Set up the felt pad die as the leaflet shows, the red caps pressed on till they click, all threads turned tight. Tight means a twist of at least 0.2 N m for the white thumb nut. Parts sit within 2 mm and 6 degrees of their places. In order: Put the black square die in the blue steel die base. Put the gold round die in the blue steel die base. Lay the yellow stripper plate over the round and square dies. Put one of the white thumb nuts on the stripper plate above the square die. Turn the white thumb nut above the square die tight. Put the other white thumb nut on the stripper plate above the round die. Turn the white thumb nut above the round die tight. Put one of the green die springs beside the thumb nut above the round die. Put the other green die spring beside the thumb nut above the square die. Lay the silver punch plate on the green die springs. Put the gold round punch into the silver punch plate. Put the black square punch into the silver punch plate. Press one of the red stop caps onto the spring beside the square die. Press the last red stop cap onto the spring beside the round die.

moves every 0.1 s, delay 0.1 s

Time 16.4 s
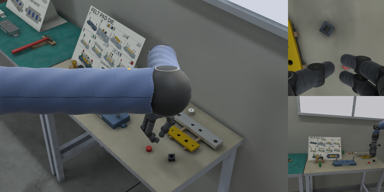C539 R512780544501600501412501453006t500487673i515516676m485516676e511649446

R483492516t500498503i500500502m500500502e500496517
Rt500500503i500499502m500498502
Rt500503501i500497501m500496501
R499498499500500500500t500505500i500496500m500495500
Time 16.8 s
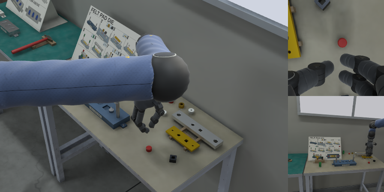C539 R506778550501600500413501452006t500486677i515515678m485515678e511648450

Rt500506500i500495500m500494500
R499495499500502500500t500493500i500504500m500505500
R505487494500507500500t500483500i500514500m500515500
R514484487500513500500t500480500i500517500m500519500
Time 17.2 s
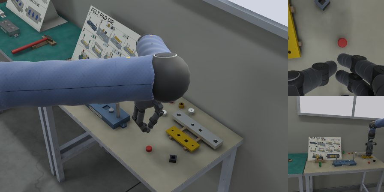C539 R507777549501600500411501453004t500486677i515514678m485513678e511647449

R523497479500517500500i500513500
R530512473500519500500
R533517469500519500500
R533517468500519500500e498507478
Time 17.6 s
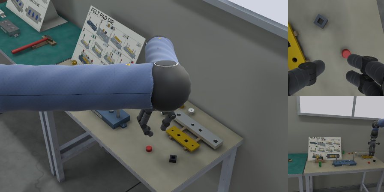C539 R517778540500600500403500477037t500470677i515529678m485529679e511650439

R528520470500519499500
R522522476500517499500
R513523485500513499500
R505520493500509499500
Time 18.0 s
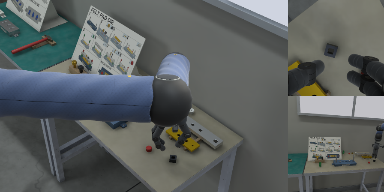C539 R529787529500600500400500502037t500469677i515529678m485530679e511653434

R501511498
hold
hold
hold
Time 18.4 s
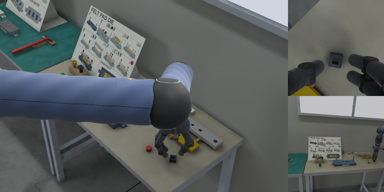C539 R530792528501600499400501508037t500469677i515529678m485530679e511654434

hold
R499504499501507500500t500502500i500498500m500498500
R500511499501513501500
R500515498
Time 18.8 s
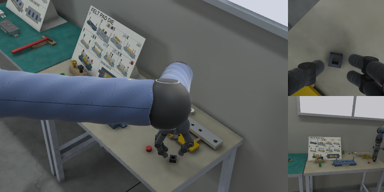C539 R530793528500600500401500514036t500470677i515529678m485529679e511656434

R499515500500503500500
R499509500
hold
hold
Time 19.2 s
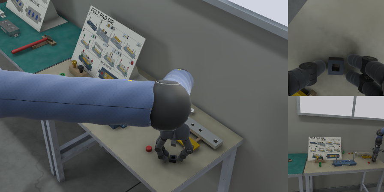C539 R530799528500600500402500520034t500471677i515528678m485528678e511657436

hold
Rt500505500i500496500m500495500
Rt500506500i500495500m500494500
Rt500506500i500495500m500494500
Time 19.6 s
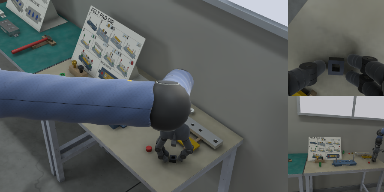C539 R530799528500600500402500520029t500474677i515526678m485526679e511657436

Rt500506500i500495500m500494500
Rt500501500i500495500m500498500
Rt500503499i500498500m500497499
Rt500506497i500496498m500495498
Rt500510496i500494497m500493497
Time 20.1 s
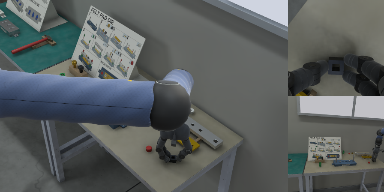C539 R530799528500600500402500520022t500477677i515522679m485522679e511657436

Rt500510496m500493497
Rt500510497i500493498m500492498
Rm500492498
hold
hold
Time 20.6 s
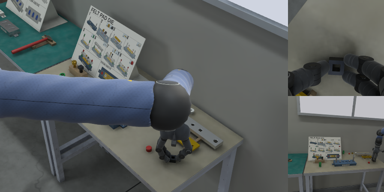C539 R530799528500600500402500520021t500478677i515522678m485522679e511657436

R494485502500498500500e500495500
R487472506500495500500e500489499
R475466515500492500500
R463470521500490500500
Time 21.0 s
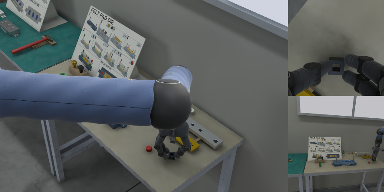C539 R527792530500600501401500515021t500478677i515522678m485522679e511654435

R457475526500489500500
R455479527500488500500
R454481528499488500500e500492529
R454482529499489501500e501491532
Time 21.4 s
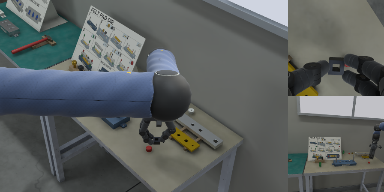C539 R510782541501600501400501499021t500478677i515522678m485522679e511651443

R455482532500489501500e499494535
R457482533500488501500e498495537
R460483534500488500500e497495539
R462482537500488500500e495491544
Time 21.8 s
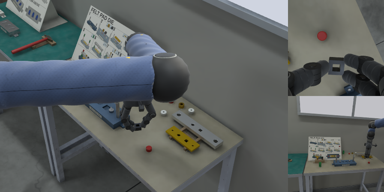C539 R492776554500600500402500482021t500478677i515522678m485522679e511648459

R464482540500489501500
R466481543500489501500
R468484543500489500500
R469484544500488500500
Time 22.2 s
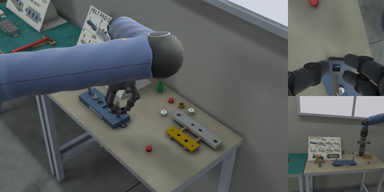C539 R477769572500600500406500466021t500478677i515522678m485522679e507644478

R471490545500488500500e485494550
R472499545500488500500e483497551
R475516540500489500500e483509547
R479530533501489500500e485518539
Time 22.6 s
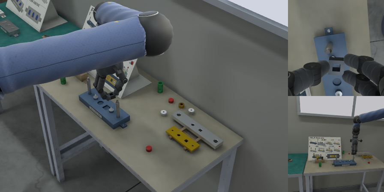C539 R466767591500600500413500450021t500478677i515522678m485522679e501643499

R487540520501489500500e487522529
R493540511501490500500e492521519
R496534503501493500500
R498523500502496500500
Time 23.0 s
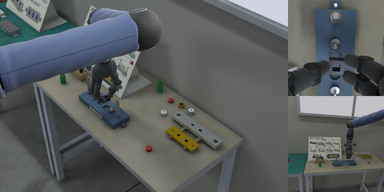C539 R461784599499600499422499438021t500478677i515522678m485522679e496651509

R498514498
hold
hold
hold
